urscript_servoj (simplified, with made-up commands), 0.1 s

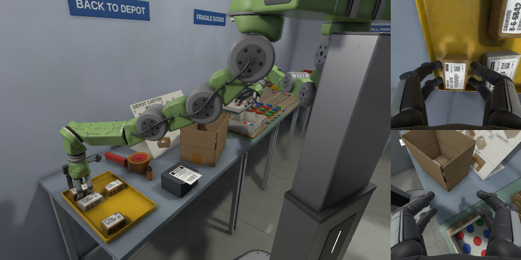R joints 26 21 61 14 98 -140 42, 580 -258 225, 6 71 -70, 100 -9 0, 80, tips 19 -48 147, 18 48 147, -18 48 147, -18 -48 146. L joints 51 40 12 30 26 -90 -7, 455 657 28, 7 10 -99, -95 -28 -10, 54, tips 18 35 147, 18 -35 147, -18 -35 147, -18 35 147. Torso joints 772. Base. Camera -355 609 614, 79 -46 -41, -49 -87 3
right: servoj([0.4614, 0.3585, 1.0607, 0.2450, 1.7133, -2.4400, 0.7348])
right: rq_move(93)
right: set_thumb([0.019, -0.048, 0.147])
right: set_index([0.018, 0.048, 0.147])
right: set_middle([-0.018, 0.048, 0.147])
right: set_ring([-0.018, -0.048, 0.146])
left: servoj([0.8867, 0.6975, 0.2109, 0.5322, 0.4612, -1.5715, -0.1288])
left: rq_move(145)
left: set_thumb([0.018, 0.035, 0.147])
left: set_index([0.018, -0.035, 0.147])
left: set_middle([-0.018, -0.035, 0.147])
left: set_ring([-0.018, 0.035, 0.147])
set_torso([0.772])
set_base([0.000, 0.000, 0.0000])

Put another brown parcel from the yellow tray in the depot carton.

right: set_thumb([0.018, -0.048, 0.147])
right: set_ring([-0.018, -0.048, 0.147])
left: servoj([0.8878, 0.6915, 0.2141, 0.5371, 0.4624, -1.5700, -0.1294])
left: rq_move(144)
left: set_index([0.018, -0.036, 0.147])
left: set_middle([-0.018, -0.034, 0.146])
left: set_ring([-0.018, 0.036, 0.147])
set_base([0.000, 0.000, 0.0001])
